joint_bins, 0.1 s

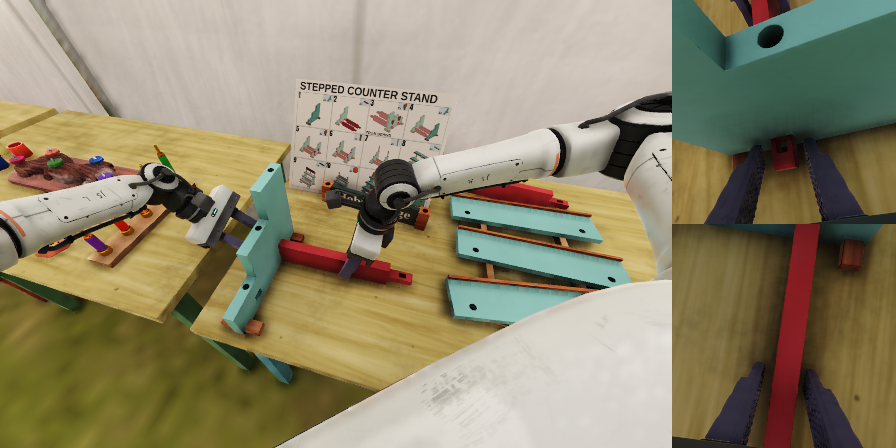R joints 90 55 -109 120 -104 59 16, 417 -178 34, 15 20 -97, 79 -62 0, 41. L joints 86 12 -116 49 -34 61 -115, 548 -12 35, -18 -58 -79, -76 59 -26, 42. Torso joints 355. Base. Head -23 48. Camera 142 -31 522, 61 -26 -74, -39 -92 0

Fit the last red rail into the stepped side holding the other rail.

132 130 131 131 133 133 128 82 130 130 129 128 128 131 128 84 128 128 128 128 128 128
